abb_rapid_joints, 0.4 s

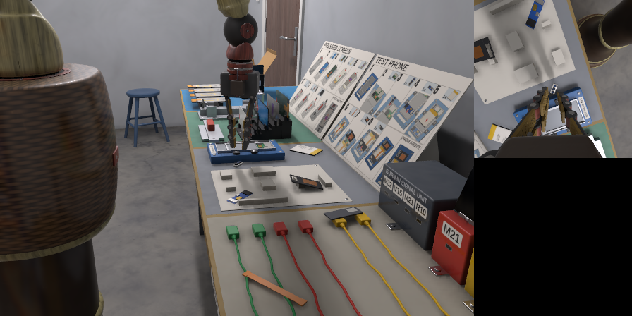R joints -17 24 41 96 1 19 123, 493 147 871, -1 0 -100, -96 27 1, 20. Torso joints 336. Camera 377 -912 1217, 10 93 -35, 99 -10 0
MoveAbsJ [-17.4,23.6,41.2,96.4,0.5,18.8,122.6], vmax, fine, tool0;
g_MoveTo 19.9;
Set_torso [335.7];

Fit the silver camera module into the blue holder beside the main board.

MoveAbsJ [-17.1,24.8,42.4,96.4,0.2,16.2,144.0], vmax, fine, tool0;
